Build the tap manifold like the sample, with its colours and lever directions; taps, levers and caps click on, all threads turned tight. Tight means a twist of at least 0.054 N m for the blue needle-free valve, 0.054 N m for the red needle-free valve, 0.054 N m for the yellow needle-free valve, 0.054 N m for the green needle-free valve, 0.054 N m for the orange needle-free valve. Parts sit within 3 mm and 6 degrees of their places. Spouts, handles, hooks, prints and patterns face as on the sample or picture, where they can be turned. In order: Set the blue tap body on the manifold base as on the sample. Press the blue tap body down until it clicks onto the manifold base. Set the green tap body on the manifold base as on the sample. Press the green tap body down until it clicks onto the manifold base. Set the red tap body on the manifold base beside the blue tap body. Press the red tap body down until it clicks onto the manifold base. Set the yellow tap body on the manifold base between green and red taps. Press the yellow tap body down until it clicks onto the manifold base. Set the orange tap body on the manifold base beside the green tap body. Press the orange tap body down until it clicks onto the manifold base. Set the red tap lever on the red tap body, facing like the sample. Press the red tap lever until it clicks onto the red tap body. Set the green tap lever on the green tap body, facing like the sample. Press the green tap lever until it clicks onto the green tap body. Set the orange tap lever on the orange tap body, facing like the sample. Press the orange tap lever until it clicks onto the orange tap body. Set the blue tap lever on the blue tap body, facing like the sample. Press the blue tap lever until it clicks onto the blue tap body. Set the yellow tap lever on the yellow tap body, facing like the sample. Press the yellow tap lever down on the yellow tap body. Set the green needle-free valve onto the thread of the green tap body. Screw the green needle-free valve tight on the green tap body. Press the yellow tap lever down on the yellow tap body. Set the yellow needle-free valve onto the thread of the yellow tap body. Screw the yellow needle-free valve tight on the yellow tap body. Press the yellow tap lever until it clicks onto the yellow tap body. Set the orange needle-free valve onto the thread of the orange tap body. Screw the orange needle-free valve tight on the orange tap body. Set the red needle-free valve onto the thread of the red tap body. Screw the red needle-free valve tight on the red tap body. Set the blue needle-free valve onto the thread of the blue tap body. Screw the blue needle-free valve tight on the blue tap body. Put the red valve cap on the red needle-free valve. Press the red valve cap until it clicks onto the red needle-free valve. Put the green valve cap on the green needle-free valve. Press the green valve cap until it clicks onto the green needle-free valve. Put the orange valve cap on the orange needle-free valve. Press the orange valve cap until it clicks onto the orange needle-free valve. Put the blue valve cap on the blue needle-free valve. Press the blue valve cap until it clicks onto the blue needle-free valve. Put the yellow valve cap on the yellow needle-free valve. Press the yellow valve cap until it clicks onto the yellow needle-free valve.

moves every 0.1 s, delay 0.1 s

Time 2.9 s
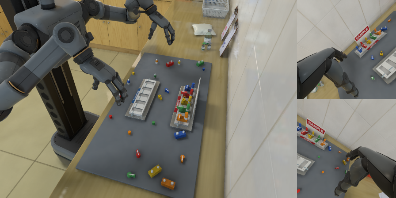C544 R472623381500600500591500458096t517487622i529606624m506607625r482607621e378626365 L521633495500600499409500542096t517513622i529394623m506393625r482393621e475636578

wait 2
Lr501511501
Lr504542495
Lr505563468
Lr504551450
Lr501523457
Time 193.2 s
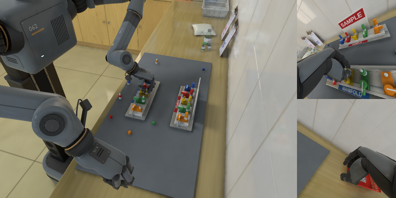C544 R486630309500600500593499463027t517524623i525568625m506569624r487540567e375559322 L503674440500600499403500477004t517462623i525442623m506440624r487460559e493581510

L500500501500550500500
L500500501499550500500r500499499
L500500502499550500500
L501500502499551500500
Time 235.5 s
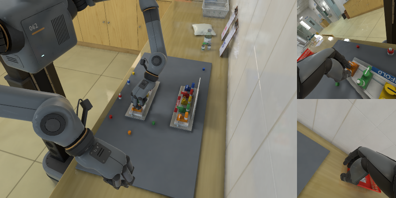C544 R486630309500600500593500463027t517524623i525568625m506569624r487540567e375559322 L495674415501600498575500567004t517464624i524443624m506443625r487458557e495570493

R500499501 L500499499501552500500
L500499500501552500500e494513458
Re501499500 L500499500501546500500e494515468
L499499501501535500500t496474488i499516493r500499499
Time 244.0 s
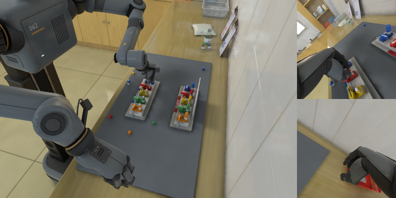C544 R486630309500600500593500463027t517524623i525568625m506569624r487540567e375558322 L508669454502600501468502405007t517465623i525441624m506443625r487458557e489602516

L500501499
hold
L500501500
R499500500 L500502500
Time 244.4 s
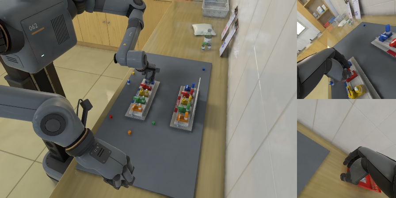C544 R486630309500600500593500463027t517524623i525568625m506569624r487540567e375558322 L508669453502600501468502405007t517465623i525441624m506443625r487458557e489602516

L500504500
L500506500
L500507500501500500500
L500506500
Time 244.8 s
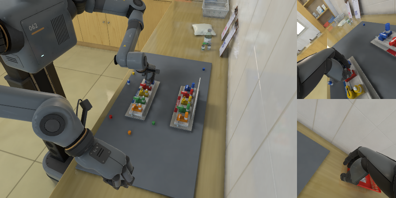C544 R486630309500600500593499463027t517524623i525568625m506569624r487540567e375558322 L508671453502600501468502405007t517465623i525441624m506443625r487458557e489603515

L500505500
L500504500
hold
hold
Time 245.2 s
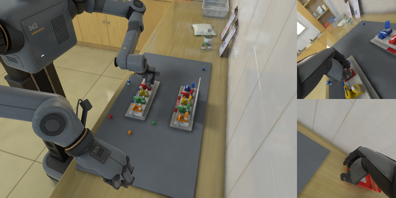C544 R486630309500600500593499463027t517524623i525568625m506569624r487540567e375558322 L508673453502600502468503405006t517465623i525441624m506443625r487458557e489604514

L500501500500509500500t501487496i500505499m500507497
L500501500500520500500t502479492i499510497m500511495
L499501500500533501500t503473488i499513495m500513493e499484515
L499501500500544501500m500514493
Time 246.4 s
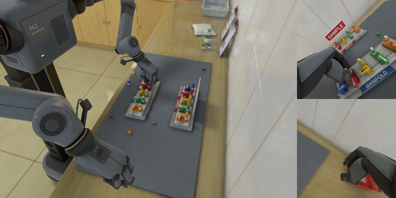C544 R486630309500600500593500463027t517524623i525568625m506569624r487540567e375559322 L507673454502600501410501544005t517464623i524442624m506443624r486457556e476582542

L500500501500545501500
L500500500500540502500e502480496
L500500500500535502500
L500500500499528500500
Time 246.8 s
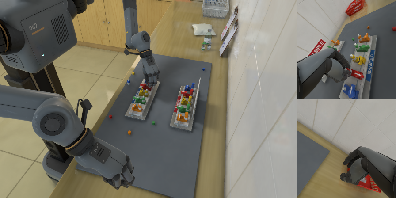C544 R486630309500600500593499463027t517524623i525568625m506569624r487540567e375558322 L508673454501600501456500590005t517464623i525442624m506443624r486457556e472574545

L499500499499523500500
L499500498500520500500
L501499499501514500500e516469466
hold
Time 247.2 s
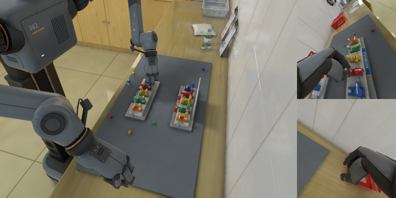C544 R486630310500600500593500463027t517524623i525568625m506569624r487540567e375558322 L508674454501600499488501599005t517464623i524442624m506443624r486457556e478562535

hold
hold
hold
hold
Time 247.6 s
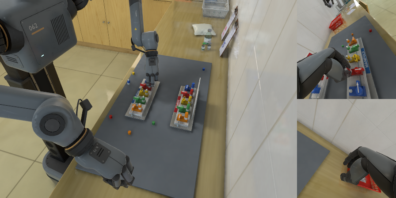C544 R486630310500600500593499463027t517524623i525568625m506569624r487540567e375558322 L508674454501600500490500600005t518464623i524442624m506443624r486457556e480558530

Lt501485495i499507498m500508497e501497497
Lt500499500i500501500m500501500
Lt500501500i500499500m500499500
L500500500t500501500i500498500m500498500
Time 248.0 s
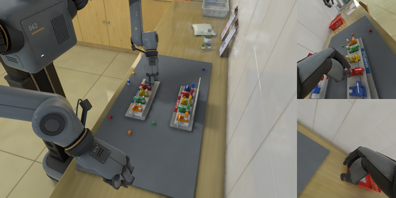C544 R486630309500600500593499463027t517524623i525568625m506569624r487540567e375558322 L508673454501600500490500600007t518466624i525442624m506443625r486457556e480558530

Lt500501499i500498499m500497499
Li500498500m500498500
R501500500 Li500499500
hold
Lt499504500i500495500m500494500r500501502
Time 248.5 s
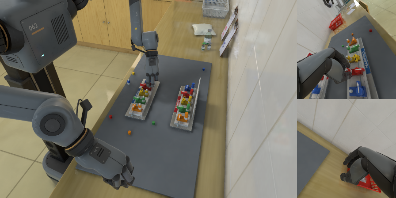C544 R486630309500600500593499463027t517524623i525568625m506569624r487540567e375558322 L508673454501600500490500600012t518468623i525439624m506440625r486457556e480558530

L500499501i500496501r500501505
L499499499499498500500i500496501m500495500r500501505
L499500497499493500500r500501505e488527528
L500500498500489500500t500501501r500501505
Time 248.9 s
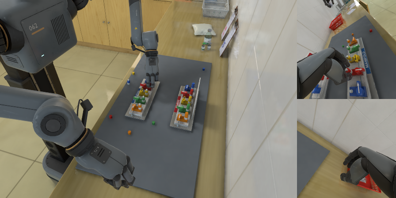C544 R486631309500600500593500463027t517524623i525568625m506569624r487540567e375558322 L507673453501600500489500599020t517472623i525435625m506435625r487458560e480559531

L502499501501484500500r500501504
R500499501 L502499501500478500500r500501503
L500500500500475500500e487522518
L500500499499473499500
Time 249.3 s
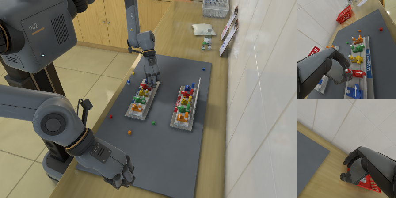C544 R486630310500600500593500463027t517524623i525568625m506569624r487540567e375559322 L508673453501600501466500594022t517473624i525434625m506434625r487459566e473573544

R499500499 L500499497499466499500
L499500498499456500500
L500500499499450500500
L500500498499449499500e517526483
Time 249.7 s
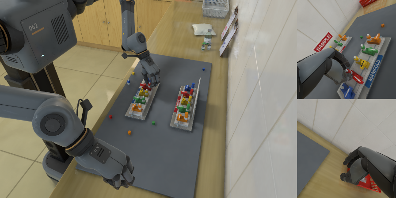C544 R486630309500600500593500463027t517524623i525568625m506569624r487540567e375558322 L508673453501600500423501564022t517473624i525434625m506434625r487460566e471581546

L500500498500449499500
L500500498500449500500
L499501498500449501500e522531464
L499501499501449501500e522524460
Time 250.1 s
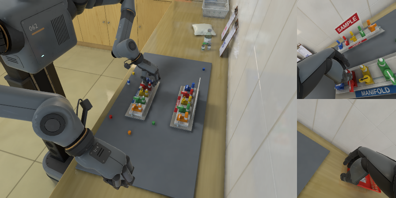C544 R486630309500600500593499463027t517524623i525568625m506569624r487540567e375559322 L509672453502600498400501492022t517473624i525434625m506434625r487460566e478594538

L499502499501449500500
L499502499501450500500
L499504499501459501500e506522472
R500500501 L499503499501471501500
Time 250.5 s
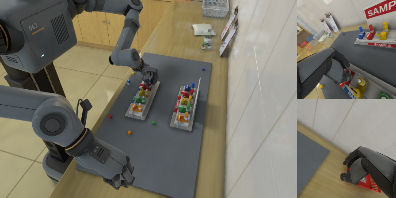C544 R486630309500600500593499463027t517524623i525568625m506569624r487540567e375558322 L508673453502600498433500425022t517473624i525434625m506434625r487460566e484605523

L499502500501483501500
hold
hold
hold
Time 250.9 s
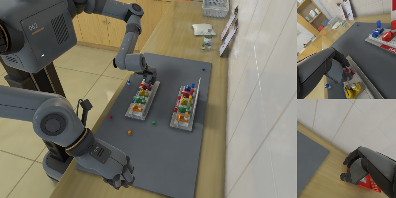C544 R486630309500600500593500463027t517524623i525568625m506569624r487540567e375558322 L508674453501600500457500409022t517473624i525434625m506434625r487460566e485610517

hold
L500500499
L501500498
hold
hold
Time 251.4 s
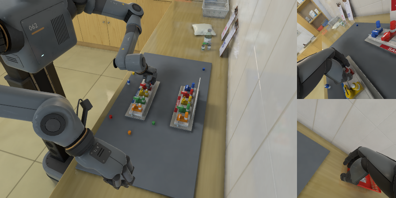C544 R486630309500600500593500463027t517524623i525568625m506569624r487540567e375558322 L508674452501600500457500410022t517473624i525434625m506434625r487460566e485610517

L498500502499500500500
L498499503t500496500i500504500m500503500
L499499503t500493500i499506500m500505500
Li499506500m500505500
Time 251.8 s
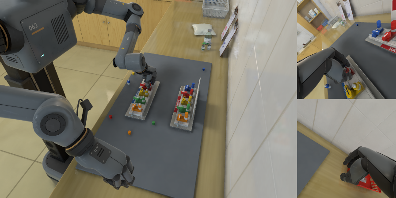C544 R486630309500600500593500463027t517524623i525568625m506569624r487540567e375558322 L508674453501600499457499410018t517471624i525436625m506435625r487460566e485609518

Lt500494500i499507500m500506500
Lt500494500i499507500m500506500
Lt500498499i500503499m500501499
Lt501488496i500506497m500505497r500500499
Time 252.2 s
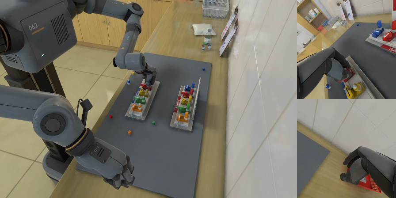C544 R486630309500600500593499463027t517524623i525568625m506569624r487540567e375558322 L508674453501600499457499410008t517466625i524442626m506441626r487460566e485609518

Lt502478491i499511495m500510495r500500497
L499500500500501500500t503471487i499515493m500513493
L499499500500508500500t503473488i499515494r500500497
L499499500500517500500i499515494m500513494r500500497
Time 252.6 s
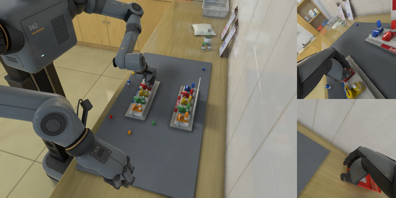C544 R486631309500600500593500463027t517524623i525568625m506569624r487540567e375558322 L508674453501600499455499411005t517463623i524442625m506441624r487460563e485609518

R499499500 L500499500500531500500e499483516
L500500499500542500500r500500497
R500500500 L500500500500547500500
L500500500500548500500t504473488m500514493r500499497e488472533
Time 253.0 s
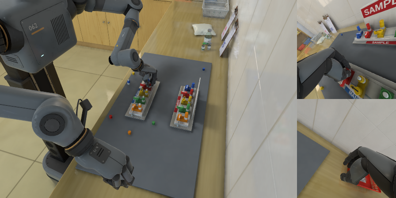C544 R486630309500600500593499463027t517524623i525568625m506569624r487540567e375558322 L508674453501600500418500443004t516463623i524443625m506441624r487460560e484603525

R500500500 L501500499500549500500
R500500500 L501500499500549500500
L501500499499548500500t505472488m500513494r500499499e481471527
L502500499499548500500
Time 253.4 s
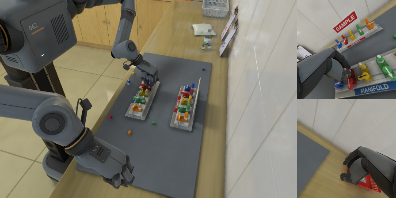C544 R486630310501600500593499464027t517524623i525568625m506569624r487540567e375558322 L507674453501600500401501513004t516463623i524444624m506441624r487459558e478592538

L502500499500549500500
L502500499500548500500
L502500498499543501500
L502501498499539501500
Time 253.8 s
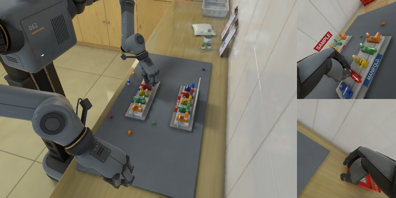C544 R486630310501600500593499464027t517524623i525568625m506569624r487540567e375558322 L507674453502600501434501575004t516464624i524444624m506442624r487458557e471581546

L503500498500532501500
L503500497500520500500
L503500496499511500500
L503500497499508501500
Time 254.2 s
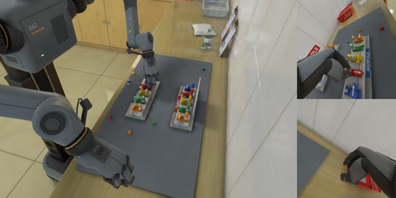C544 R486630310500600500593499464027t517524623i525568625m506569624r487540567e375558322 L507674454502600500469500595004t517464624i524444624m506443624r487458557e473574543

L503500496500508501500
L503500496500508500500
L503500496500507500500e508489488
L503500496500507500500e509487485
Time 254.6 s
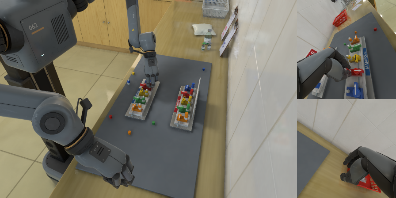C544 R486630310501600500593499464027t517524623i525568625m506569624r487540567e375558322 L507674454501600500481501598004t517464624i524444624m506443624r487458557e476568539

L505500497501507500500e511484481
L506500497501507500500e511486480
L505500496500508500500e508490485
L504500496500508499500e504503495
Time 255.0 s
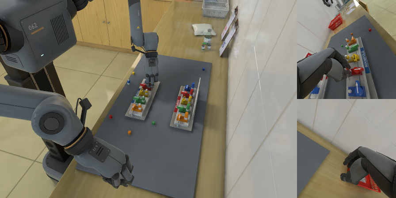C544 R486630310501600500593499463027t517524623i525568625m506569624r487540567e375558322 L507675454501600500492500600004t518464624i524444624m506443624r487458557e479562533

L504501496500510500500
L505501497501518500500t503471487i499512495m500510495r500499499
L505501496501526500500
L505501496500530501500
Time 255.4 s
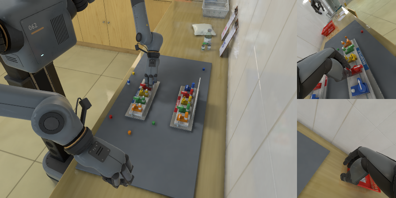C544 R486630310501600500593499463027t517524623i525568625m506569624r487540567e375558322 L507674454502600501515499599004t518464624i524443624m506443624r486457557e479567535

L505501495500537501500e515517483
L504501495500542501500e519516475
L504501494500536501500e516514477
L504501494500525501500e512510481
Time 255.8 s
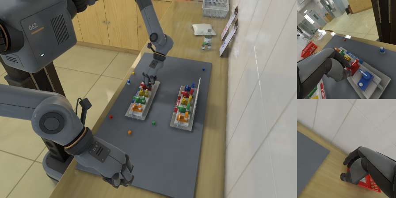C544 R486630310501600499593499463027t517524623i525568625m506569624r487540567e375558322 L507674454502600500565499576004t519464624i524443625m506443624r486457556e484574530

L503501494499514500500
Lt501472487i499515494
hold
hold
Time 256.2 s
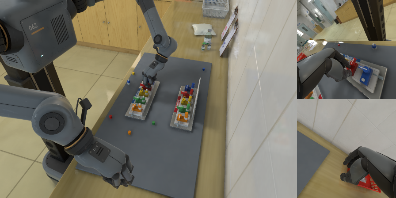C544 R486630310501600500593499464027t517524623i525568625m506569624r487540567e375559322 L508674454502600499577499563004t519463623i524442625m506443624r486457556e487576526

Lt500477491i499512496m500509496
Lt500491497i500505498m500503498
Lt500501500i500499500m500499500
Lt500501500
Lt500501500i500498500m500498500
Lt499501500
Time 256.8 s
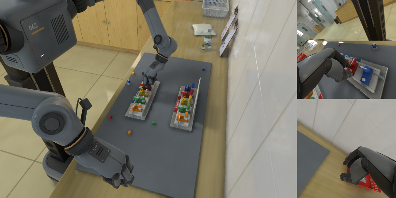C544 R486630310501600500593499463027t517524623i525568625m506569624r487540567e375559322 L508675453502600499577499563009t520466624i525440625m506442624r486457556e487576525

L501499497t499500499i500500499
R501500500 L500496499t498506499i501495499m500494500r500501503
L499493501500498501500t498507499i501494499r500501505
R500500501 L498494503500491501500t498505500r500501505
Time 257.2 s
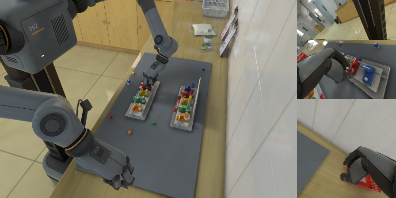C544 R486630309500600500593500463027t517524623i525568625m506569624r487540567e375559322 L508674452502600499577499564017t518470623i525436624m506437624r487458558e487576525

R500500501 L497498505500481501500i500499500r500501505
L497500504500467501500m500499501r500501505
L498500501500456500500t500499500r500501504e483485522
L499500499499463500500r500501503
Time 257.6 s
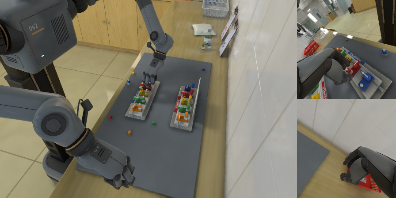C544 R486630310500600500593500463027t517524623i525568625m506569624r487540567e375559322 L508673454501600500548500587023t517474623i525433624m506434625r487459565e483574531

L499499498499476500500i500500501
R499501499 L500500499500483500500
R499501498 L501500498500485500500
R499500499 L500501499500486500500e499489498
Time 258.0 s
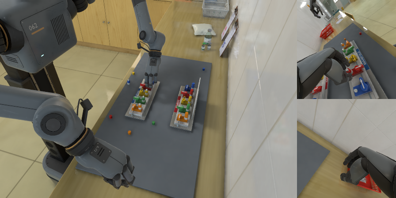C544 R486630310500600500593500464027t517524623i525568625m506569624r487540567e375558322 L508673453500600500513500599022t517473623i525433625m506434625r487460567e479569536

L500500500500486499500
L500499500500485499500
L500500500499486500500e496498504
L498500499499488501500
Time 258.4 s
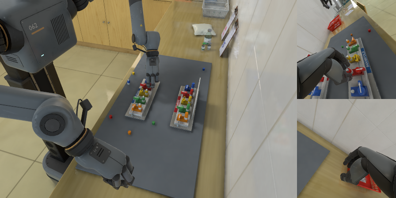C544 R486630309500600500593499463027t517524623i525568625m506569624r487540567e375558322 L508673453501600500492500600022t517473623i525434625m506434625r487460567e478563535

L498501500500488501500
L500500501500488500500
L501500501500488499500e491514513
R501500500 L501499500500488499500
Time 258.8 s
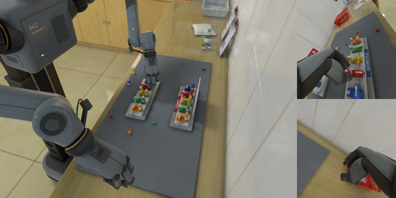C544 R486630310500600500593500463027t517524623i525568625m506569624r487540567e375558322 L508673453500600500474500597022t517473623i525434625m506434625r487460567e474570541

L500499499499488500500
R500500500 L500500500499488500500
L501500500500488500500
L500500500500481500500
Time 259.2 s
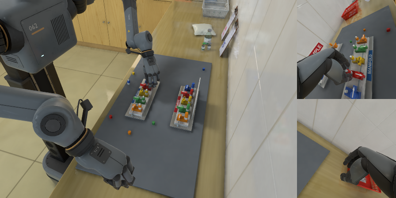C544 R486630309500600500593500463027t517524623i525568625m506569624r487540567e375558322 L508673453501600500457501590022t517473623i525434625m506434625r487460567e471575545

L499501499500467500500
L499501499500456499500e503519499
L501499499499450499500
L500499497499447500500
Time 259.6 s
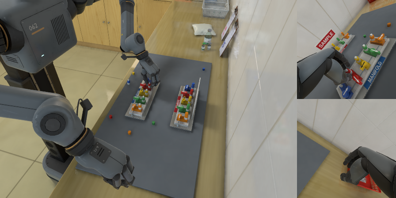C544 R486630310500600500593499463027t517524623i525568625m506569624r487540567e375558322 L508673453501600500417501556022t516473623i525434625m506434625r487460567e471581546

L500500499500446500500
L500500499501445500500e524533467
L499501500501445500500e524530461
L499501500501446500500e521526461
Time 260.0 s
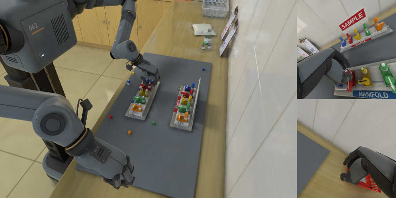C544 R486630309500600500593499463027t517524623i525568625m506569624r487540567e375558322 L508673453501600498402500478022t517473623i525434625m506434625r487460567e479594537

L499502500501447501500
L499502500501451501500e510524467
L499503500501462501500
L500502500501475500500
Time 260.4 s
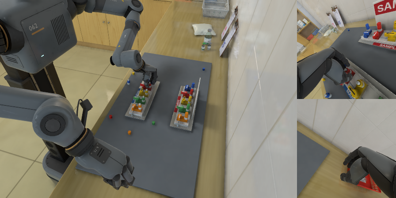C544 R486630309500600500593499463027t517524623i525568625m506569624r487540567e375558322 L508673453501600498443499418022t517473623i525434625m506434625r487460567e485605522

L499501501500488500500
hold
L499500500500500501500
hold
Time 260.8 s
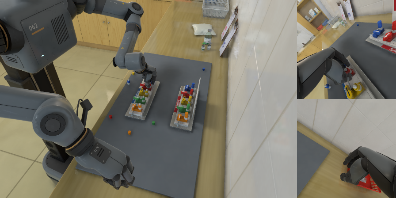C544 R486630309500600500593499463027t517524623i525568625m506569624r487540567e375558322 L508674453501600499457499409022t517473623i525434625m506434625r487460567e485609519

hold
L500500499t500497500i500505499m500505499
Lt500496500i499506499m500506499
Lt500496500i499506500
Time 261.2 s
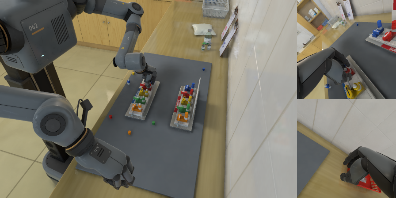C544 R486630309500600500593500463027t517524623i525568625m506569624r487540567e375558322 L508674453500600499457499410018t517471623i525436625m506436625r487460567e485609518

Lt500496500i500504500m500504500
Lt500497500i500502500m500499500
Lt500496500i500499500m500499500
Lt500496500
